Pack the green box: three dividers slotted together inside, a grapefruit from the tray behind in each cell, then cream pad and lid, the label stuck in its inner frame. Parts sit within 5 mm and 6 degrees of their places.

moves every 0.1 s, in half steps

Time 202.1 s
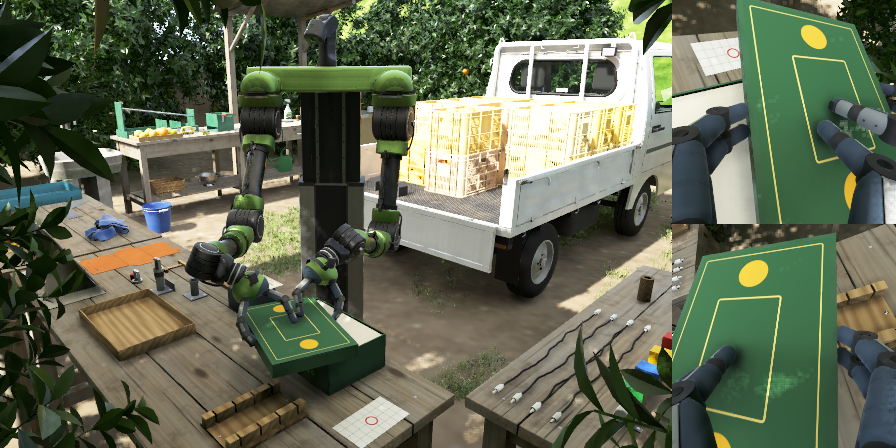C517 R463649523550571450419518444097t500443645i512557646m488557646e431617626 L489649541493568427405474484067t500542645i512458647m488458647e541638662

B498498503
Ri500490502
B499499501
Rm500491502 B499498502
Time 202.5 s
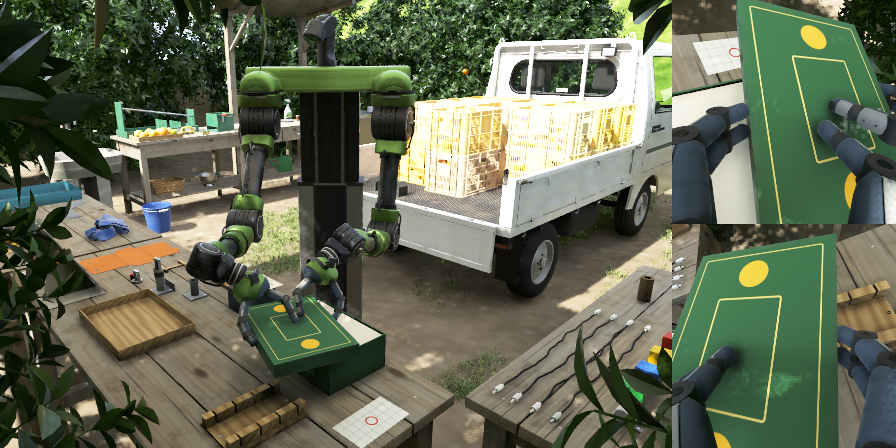C517 R463649523551571451420518443097t500443645i512557647m488557646e431617626 L489649541494568427405474484067t500542645i512458647m488458647e541638663

B498497504
B497496505
Ri500489501 B495495506
Rm500491501 B494494507
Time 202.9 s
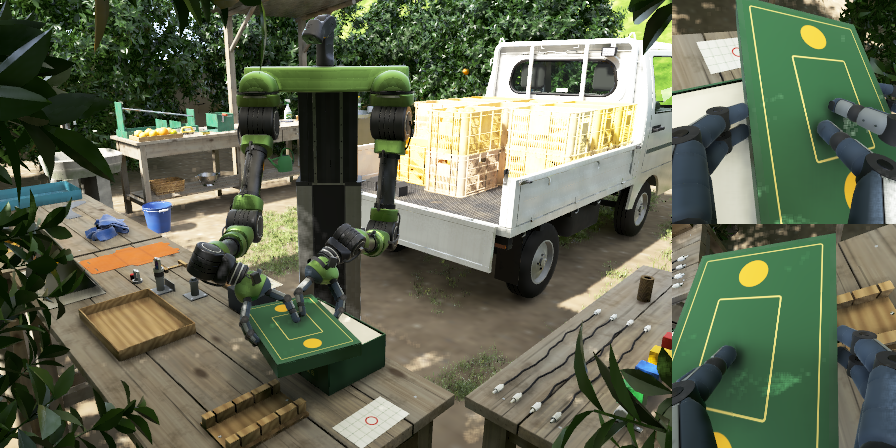C517 R464649524551571451420518442097t500443645i512557647m488557647e431617627 L490649542495568427405474483067t500542645i512458647m488458647e540638665

Rt500500501 B494494508
B494493509
Ri500489500m500491500 B493492510
Rt500501500i500495500m500496500 B493491510
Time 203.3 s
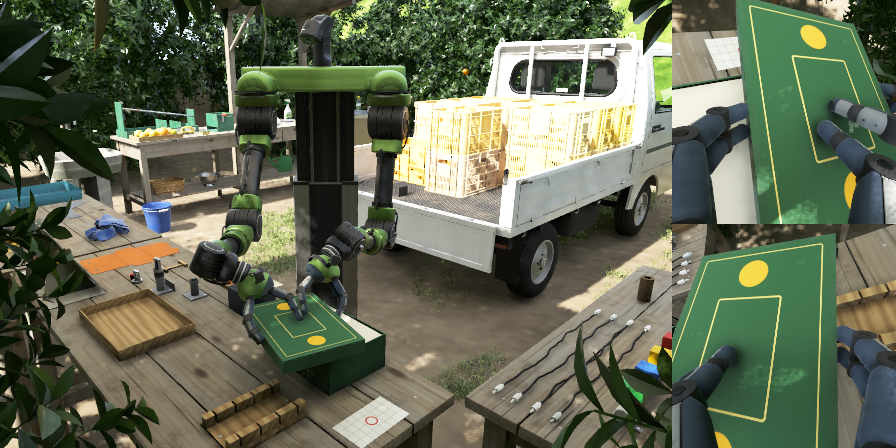C517 R466649526553571453422518440097t500442646i512557647m488557647e430617628 L491649545496568427406474480067t500542645i512458647m488458647e538638669

Rt500506500 B493492510
Rt500510500i500493501m500493501 B493492510
B493493509
Rt500505500i500493501m500493501 Li500507500 B494493509
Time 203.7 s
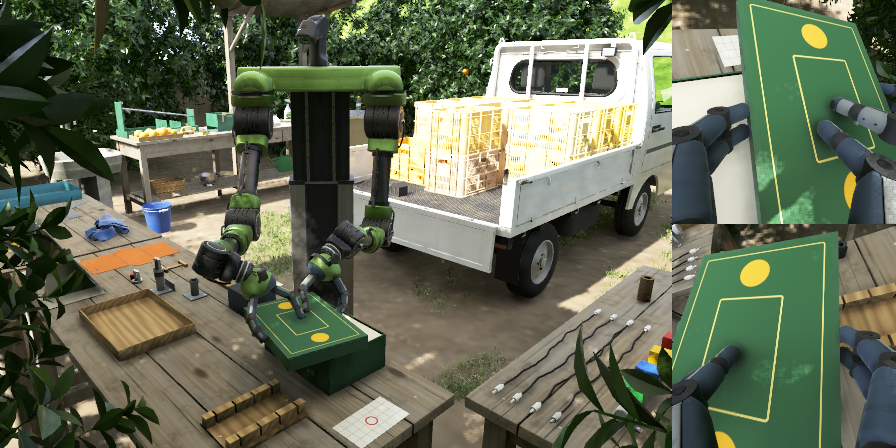C517 R468649528554571455424518438094t500447646i512559646m488559646e429617629 L492649548498568427406474478066t500542645i512459647m488459647e536638673

Rt500501500i500494501m500494501 B495494508
Rt500498500i500496501m500496501 B495495507
Lm500507500 B496496505
Rt500496500i500497500m500497500 B497497503
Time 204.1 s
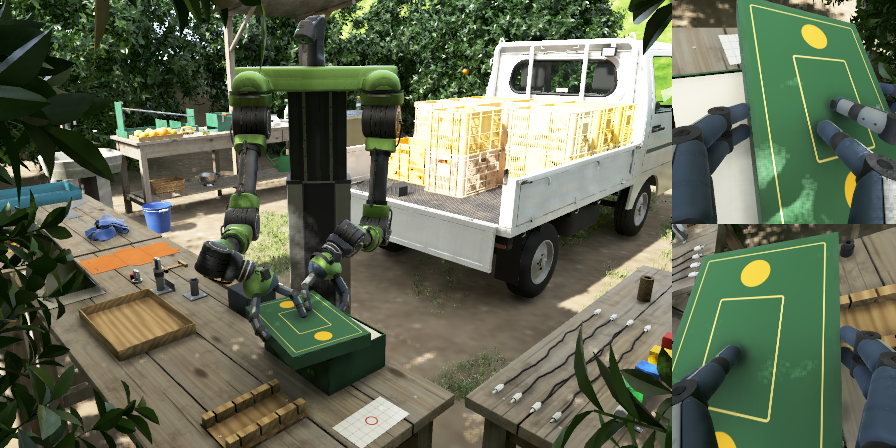C517 R469649530555571456425519436095t500447646i512560646m488560646e428617630 L493649550500568426407473476066t500542645i512459647m488459647e535638676

Li500506500m500506500 B499498502
Ri500496501 B498497503
Rt500501500i500494501m500494501 Li500505499m500505499 B491490513
Rt500502500i500492501m500493501 Li500504499 B481478527
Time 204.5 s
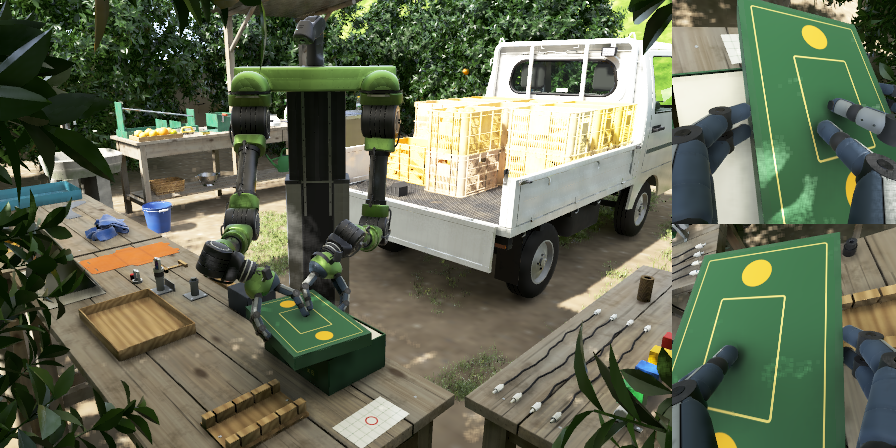C517 R470649531555571456426518436100t500445646i512562646m488562646e428617631 L494649551500568426407473475065t500542645i512460647m488460647e533638678

Rt500504501m500491502 Lm500504499 B472466541
B467460547
Rt500502500m500493501 Li500504500m500504500 B467460547
Li500504500m500504500 B472467539
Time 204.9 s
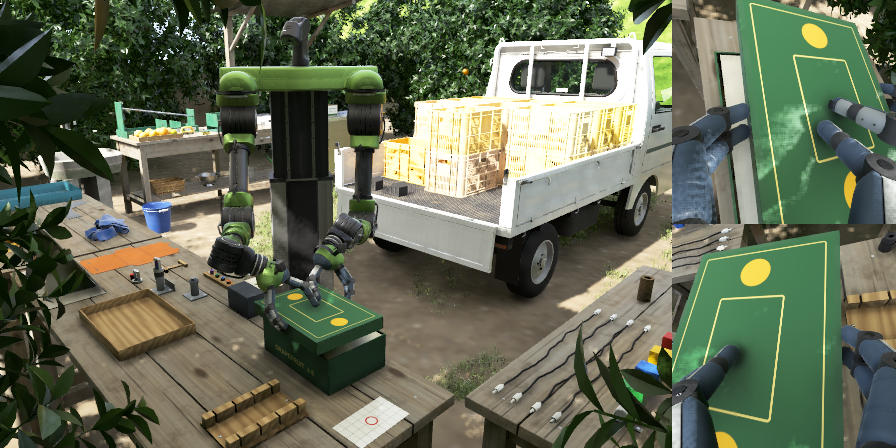C517 R477648544561570464435518426098t500446646i512561646m488561646e423617636 L498648567510567427411473463066t500542645i512459646m488459646e522638696

Rt500502500m500493501 B482478526
Rt500501500i500494501m500494501 Li500504500
Rt500499500i500495501m500495501
Ri500496501m500496501 Li500504500
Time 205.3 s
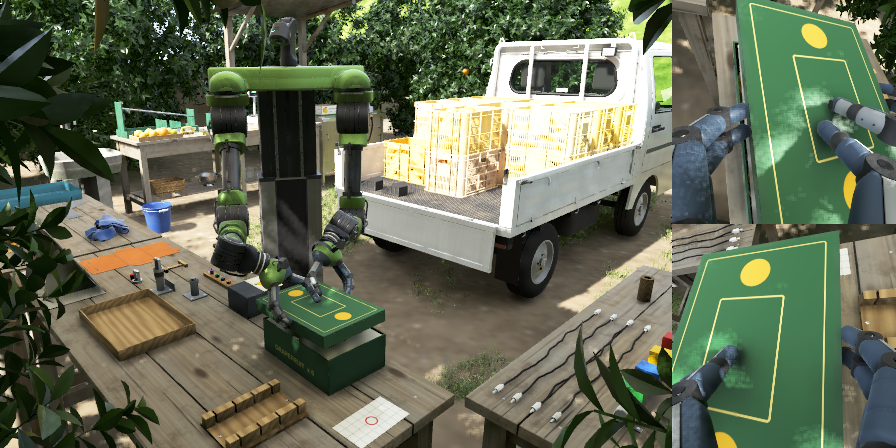C517 R479649547562571467438519424098t500446646i512561646m488561646e421617637 L499649571513568428413473459067t500542645i512459646m488459647e517638702

Rt500498500 Lm500504500
hold
Rt500501500i500494501m500494501
Rt500504500i500492501m500492501
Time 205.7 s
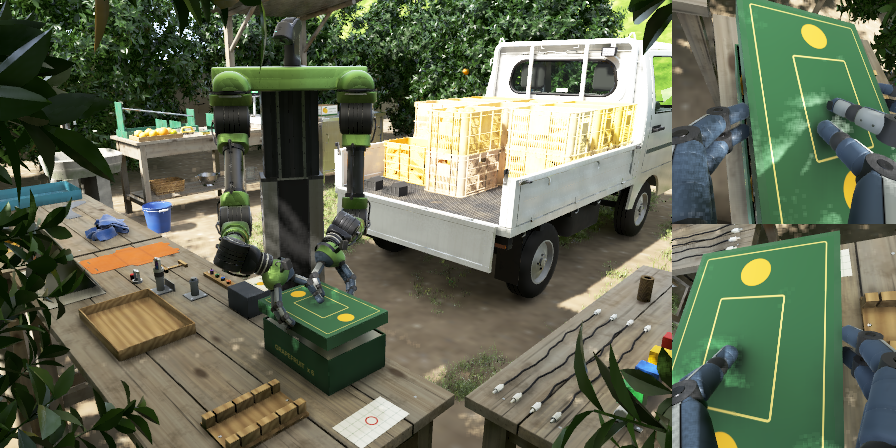C517 R481649547562571467438518423100t500444646i512562646m488561646e421617638 L500649571513568428413473459067t500542645i512459647m488459647e517638702

Rt500506500i500490501m500490501
Ri500491501m500491501 Li500504500
Rt500501501i500493502m500493501 Li500504500
Rt500499500i500495501m500495501
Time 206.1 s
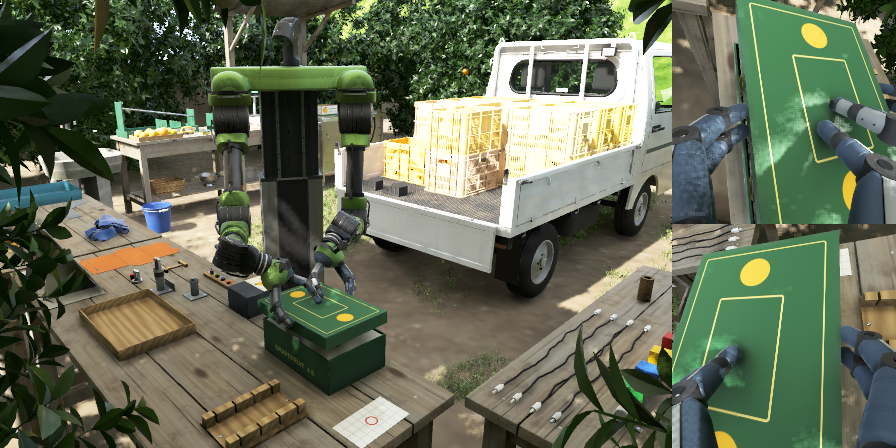C517 R480649547562571467438518424096t500447646i512560646m488560646e421617638 L500649571513568428413473459067t500542645i512458647m488458647e517638702

Rt500498500i500496501m500496501
Rt500497500
R502502508i500497501m500497501 L498498502
R504510514502500500500t500498500 L500506508502500500500
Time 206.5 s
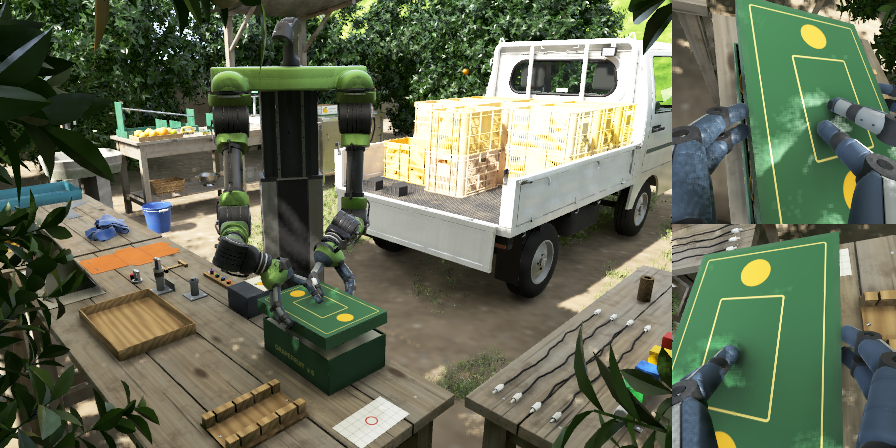C517 R480649547562571467438518424099t500445646i512561646m488561646e421617638 L499649571513568428413473459067t500542645i512458647m488458647e517638702

R504520520504500500500t500501500i500494501m500494501 L500514514
R502524518502500498500t500505500i500491501m500491501 L498518514502502498500m500505499
R498522514500500496500t500510500i500487501m500488501 L496516510500502496500i500505500
R496512508500498492500t500508500i500488501 L494506506498502492500
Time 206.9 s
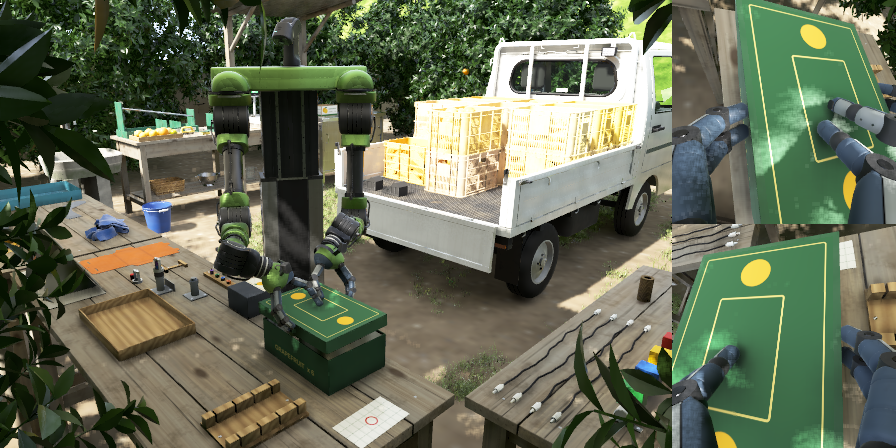C517 R480652549563571467438520424096t500447646i512560646m488560646e421619640 L500652573514569429412475459068t500542645i512458647m488458646e517638704

R496508506500498492500t500504500i500491501m500491501 L492498502498500492500m500506500
R498510506500498494500t500499501i500494501m500494501 L492500500
R504514506t500497501i500496501m500496501 L496506500
R512512504t500496500i500497501m500497501 L506508498
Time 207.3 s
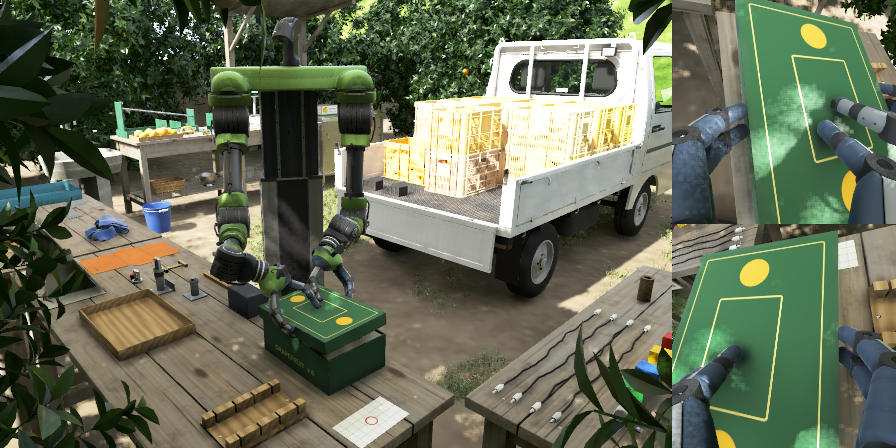C517 R479654549566568468439523424093t500449646i512559646m488559646e420619640 L499653573516568428412478459068t500542645i512457647m488457647e517638704

R518508502t500496500i500497501m500497501 L512506496i500506499
R516506502498500502500m500497500 L512506496500500502500
R512508502500500506500 L508508496500500504500
R508512504500500508500t500503500i500493501m500493501 L504514498500502508500m500506500
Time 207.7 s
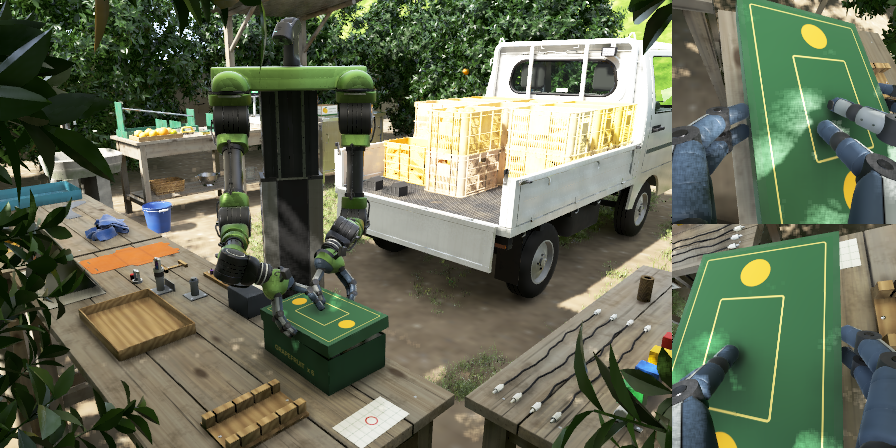C517 R481655549565569467439522424099t500445646i512561646m488561646e421618639 L501655573516568429412477459067t500542645i512459646m488459647e517638704

R506514504502500510500t500508500i500489501m500489501 L504516498500502510500i500505500
R506520504502500510500t500509500i500488501m500488501 L502522500500502512500
R504524504502498510500t500506500i500490501m500490501 L500524500500500510500
R502530508t500501500i500493501m500493501 L496528502
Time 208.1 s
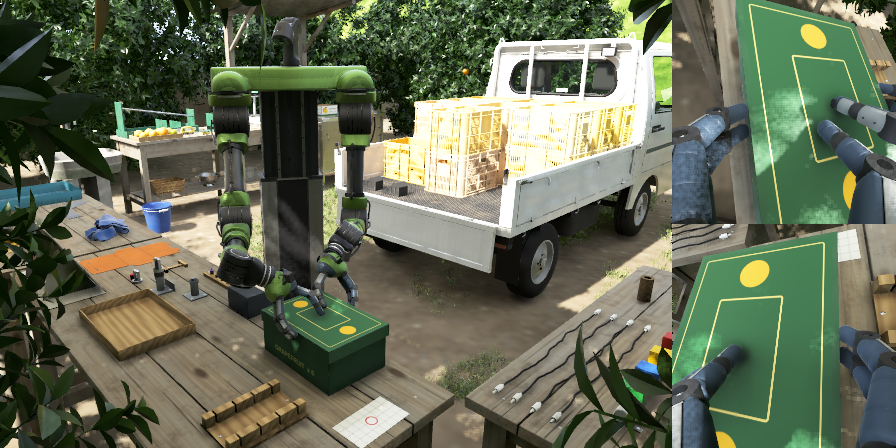C517 R481658548561572468438519424092t500449646i512559646m488559646e422617638 L501658573512569429413473459067t500542645i512458646m488458647e518638705

R500530510t500498500i500495501m500495501 L494528502
R500530510t500497500i500496501m500496501 L494526502m500506499
R500526508t500496500i500497501m500497501 L496522502i500506500
R502518506t500496500
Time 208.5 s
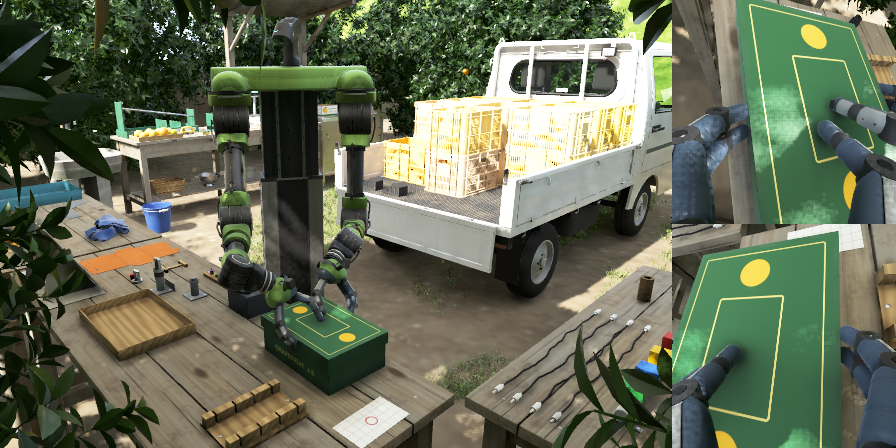C517 R481663549560573468438519424096t500447646i512560646m488560646e422617638 L501663573511569429413472459067t500542645i512458646m488459646e518638706

Ri500497501m500497501 L498506500
Rt500499500i500495501m500495501
Rt500503500i500492501m500493501
Rt500507500i500489501m500489501 Lm500505500
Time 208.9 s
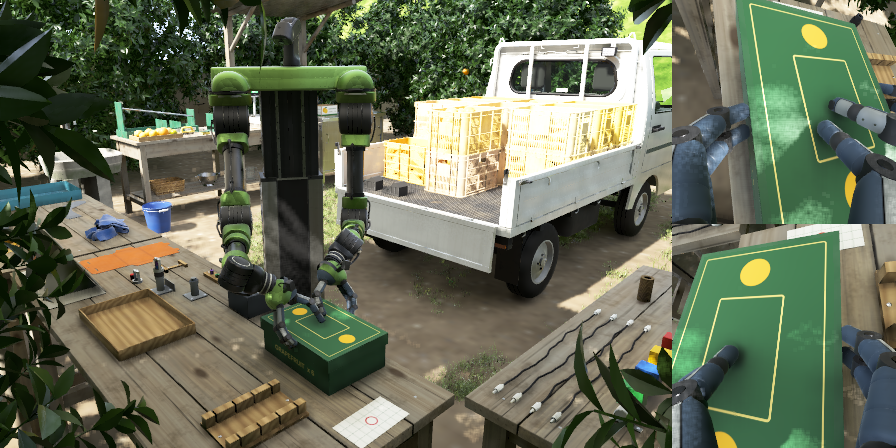C517 R481664549560573468438518424099t500445646i512561646m488561646e422617638 L501664573511569429413472459066t500542645i512459646m488459646e518638706

R502502506t500508500 Lt500501500i500504500m500504500
R496498502t500505500i500491501m500491501 L502494504t500506500i500498501m500498501
R490492496t500497501i500497501m500497501 L510486510i500496501m500497501
R488472494t500490500i500502500m500502500 L514468512i500496501m500496501
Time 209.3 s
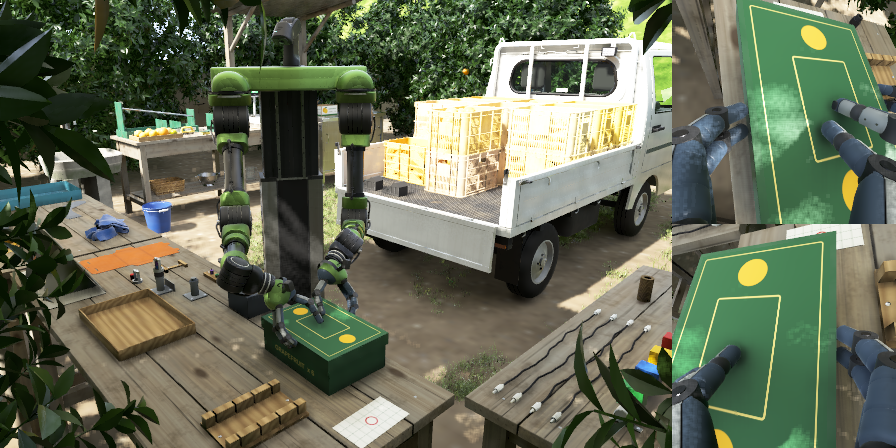C517 R480664548561573469438519424094t500446646i512557647m488557647e421617638 L501663574511569429413472459074t500547645i512456647m488456647e518638706

R488448492t500489500i500505500m500505500 L514448512i500496500m500497500
R492434496 L510436510i500497499m500497499
R494436498 L506436508
R496452500 L502452504m500498500
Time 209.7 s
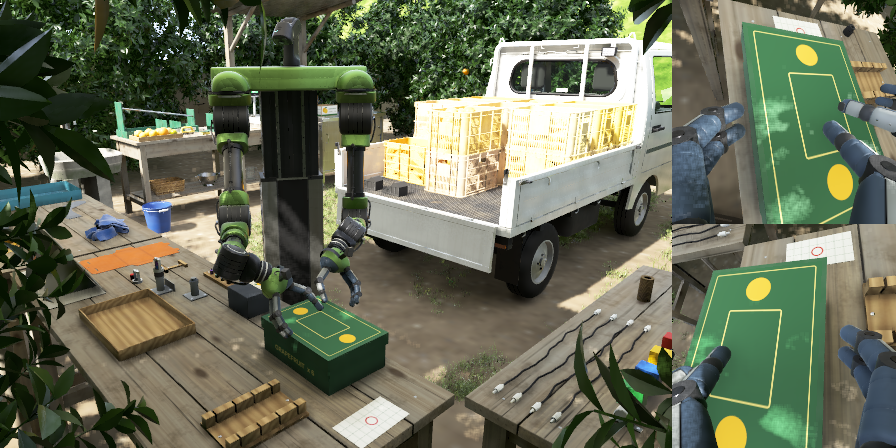C517 R479654547560573469438518424108t500437646i512562647m488562647e421616637 L503654575511569429413472459078t500548645i512453647m488453646e518638707

L502472502m500499500
hold
hold
hold
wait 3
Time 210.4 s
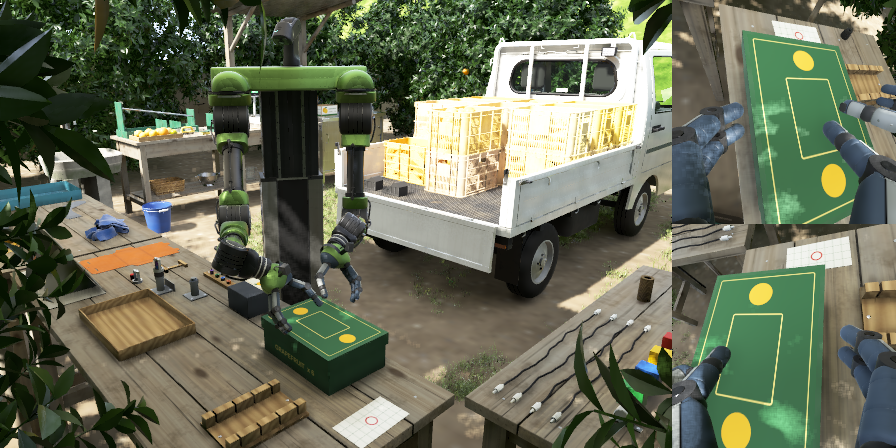C517 R479652547560573469438518424109t500437646i512562647m488562647e421616637 L503652575511569429413472459078t500548645i512453647m488453647e518638706

hold
R498498504
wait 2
R500498502
hold
Lt500498500i500502500m500502500
R482498498500502500500 L490500518498506496500t500490500i500510500m500510500
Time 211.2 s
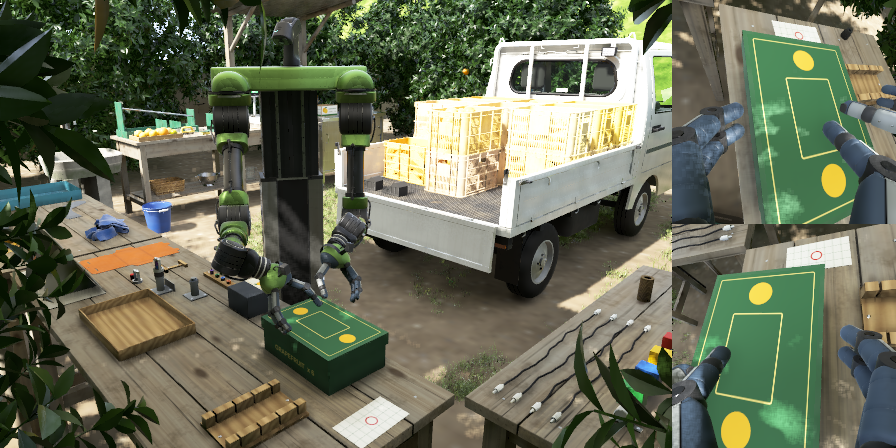C517 R478652547560573469438518424109t500437646i512562647m488562647e421616637 L503652575511569429413472459078t500548645i512453646m488453647e518638706

R454498494500506500500 L476502538496514488500t500488500i500512500m500512500
R414498484500512500500 L460504566492526478500t500488500i500512500m500512500
R380498478498518500500 L450504586490538466500t500488500i500512500m500512500
R354498473498526500500 L444502596486548458500t500488500i500512500m500512500
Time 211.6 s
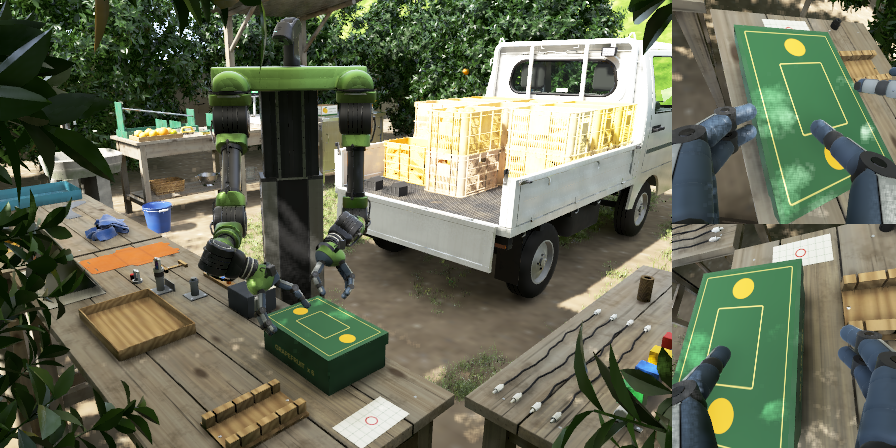C517 R467652544559573465434518427109t500437646i512562647m488562647e416617637 L498652583509566425407480471050t500534646i512467647m488467647e518639714

R342498471500532500500 L446502598486554454500t500488500i500512500m500512500
R338498469500536500500 L448502594484556452500
R338498467500538500500 L454502588484556452500t500496499i500503499m500503499
R342500469500534502500 L456502584484556452500t500496500i500504500m500504500
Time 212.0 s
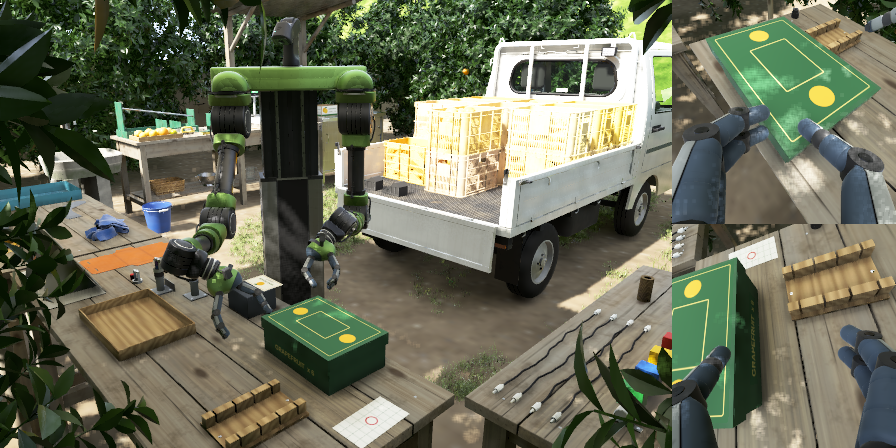C517 R444652539553573456423519439109t500437646i512562647m488562647e406619639 L490652597503558419400502498028t500523646i512478647m488478647e520639727

R348498471500530502500 L458500582486556452500t500498500i500502500m500502500
R372498475500522502500 L460500580486556452500t500500501i500500501m500500501
R400498480500514500500 L462500576486556452500t500499500i500501500m500501500
R440498488500508500500 L464502572484558452500t500495498i500503499m500504499
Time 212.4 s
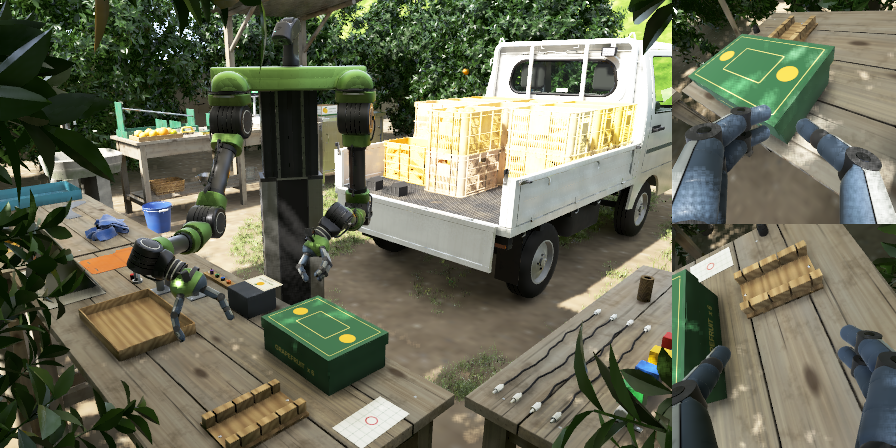C517 R418652533544573448414519453109t500437646i512562647m488562647e397617638 L482653612490551415411534531025t500521646i512479647m488479647e523638736

R470498496 L464502570484558452500t500499500i500501500m500501500
L464502570484556452500t500497499i500503499m500503499
L466500568484556452500t500501501i500500501m500500501
L466500566486556450500t500499500i500501500m500501500
